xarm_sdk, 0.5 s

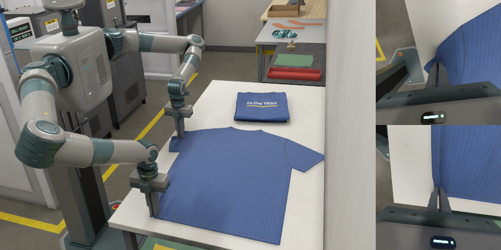R 483 -312 835, 0 0 -100, 100 0 0, 6. L 392 206 834, 0 0 -100, 100 0 0, 5. Base. Camera 954 -1110 1687, -32 81 -49, 94 33 -7
right.set_servo_cartesian([482.7, -312.1, 834.5, -180.0, 0.0, 90.0])
right.set_gripper_position(39)
left.set_servo_cartesian([391.7, 206.3, 834.4, -179.7, 0.0, 89.9])
left.set_gripper_position(33)
base.move(0.0, 0.0, 0.0)

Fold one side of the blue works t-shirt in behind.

right.set_servo_cartesian([491.1, -313.7, 851.9, -175.4, 0.0, 90.1])
right.set_gripper_position(4)
left.set_servo_cartesian([411.3, 207.2, 883.8, -177.5, -0.1, 89.9])
left.set_gripper_position(43)
base.move(0.0, 0.1, 0.0)
